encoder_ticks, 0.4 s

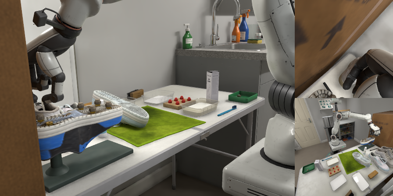R joints -56 18 84 -47 59 38, 499 521 891, 3 1 -100, 96 28 3, 9, tips 25 45 154, 25 89 157, 9 62 105, -14 57 94, -31 55 84. Torso joints 282. Base. Camera -164 844 1072, 66 -71 -24, -73 -68 -3
1410,2250,3008,1510,2725,2484,9,25,45,154,25,89,157,9,62,105,-14,57,94,-31,55,84,282,0,0,2048

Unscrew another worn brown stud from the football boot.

1405,2263,3028,1503,2695,2520,10,25,46,154,25,88,156,9,62,105,-14,58,94,-30,55,84,282,0,0,2048
